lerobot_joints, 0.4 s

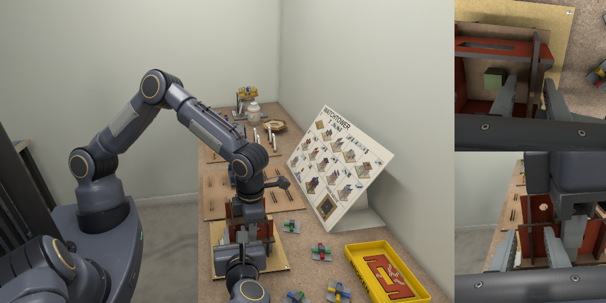R joints 60 66 63 105 4 43 75, 455 -85 121, 7 98 -21, 100 -7 1, 33. L joints -26 57 13 73 -30 67 47, 501 -69 98, -1 0 -100, -6 -100 0, 33. Torso joints 537. Base. Camera 391 -558 627, 11 87 -49, 98 -16 -7
{"right_j1.pos": 59.6, "right_j2.pos": 66.0, "right_j3.pos": 62.5, "right_j4.pos": 105.4, "right_j5.pos": 3.7, "right_j6.pos": 42.8, "right_j7.pos": 75.0, "right_grip.pos": 30, "left_j1.pos": -25.5, "left_j2.pos": 56.8, "left_j3.pos": 13.2, "left_j4.pos": 72.6, "left_j5.pos": -30.0, "left_j6.pos": 66.9, "left_j7.pos": 46.6, "left_grip.pos": 30, "t1.pos": 537.3, "forward.pos": 0.0, "left.pos": 0.0, "turn_left.pos": 0.0}

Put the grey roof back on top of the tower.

{"right_j1.pos": 63.7, "right_j2.pos": 64.7, "right_j3.pos": 64.6, "right_j4.pos": 103.2, "right_j5.pos": 3.1, "right_j6.pos": 49.2, "right_j7.pos": 76.0, "right_grip.pos": 30, "left_j1.pos": -26.4, "left_j2.pos": 53.8, "left_j3.pos": 14.0, "left_j4.pos": 70.3, "left_j5.pos": -28.7, "left_j6.pos": 72.2, "left_j7.pos": 45.6, "left_grip.pos": 30, "t1.pos": 536.7, "forward.pos": -0.1, "left.pos": -0.1, "turn_left.pos": 0.0}
